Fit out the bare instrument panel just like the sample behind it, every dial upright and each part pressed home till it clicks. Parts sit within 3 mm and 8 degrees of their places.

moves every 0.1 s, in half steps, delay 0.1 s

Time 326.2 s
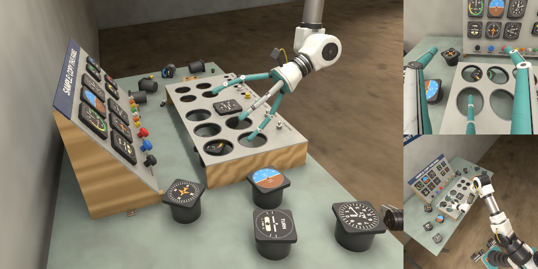C532 R514608439415542468489545589175t500404700i584548700m417548699e588491489

R450558477490500524500
R443550475492500521500
R438544472493500519500
R434540474494500516500
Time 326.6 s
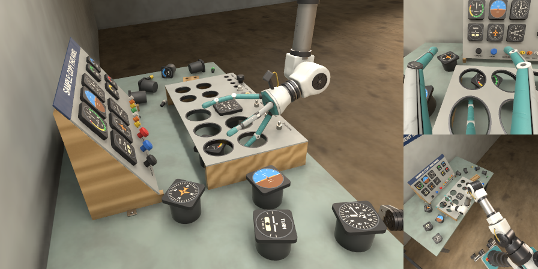C532 R504616434411530466483548586175t500404700i584548700m417548699e582507482

R437536479494504516500
R453524497497516511500
R472512519498530507500
R489500534501540502500
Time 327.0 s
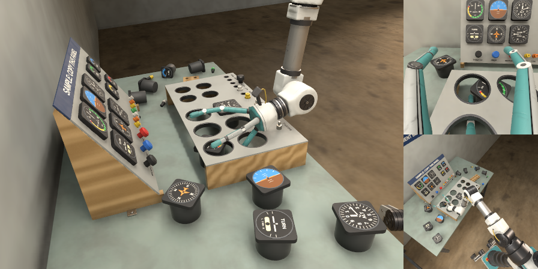C532 R495621433407523471486549586175t500404700i584548700m417548699e580517477

R499498540499544498500
R504498541501542498500
R505498538501538498500
R508498533502532499500
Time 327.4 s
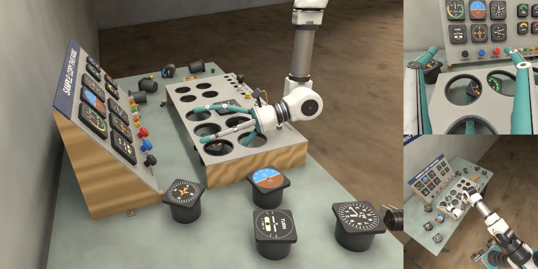C532 R494621441403524493506549587175t500404700i584548700m415545700e580518476

R511496530502530499500m502504500
R512498528502528501500m502505500
R514496525502528501500m503506500
R515498523502526501500
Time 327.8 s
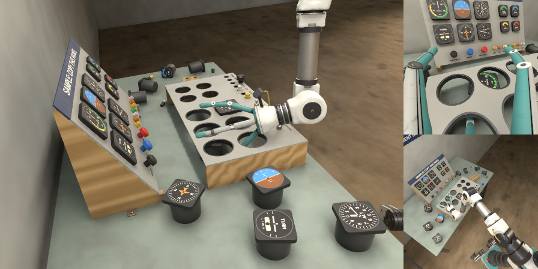C532 R495621446403524509520549585175t500404700i584548700m415547700e580519475

R516498520502524499500m503505500
R513498515500518500500
R511494509500510500500
R525484499501500496500
